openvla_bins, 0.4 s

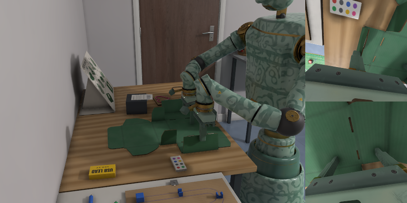R 180 76 1335, 2 93 38, -18 -37 91, 110. L 194 141 1031, 2 93 38, -17 -37 91, 0. Base. Camera 595, -3 -93 -38

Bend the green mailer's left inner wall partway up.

128 128 128 128 128 128 255 150 152 90 128 128 128 0 128 128 128
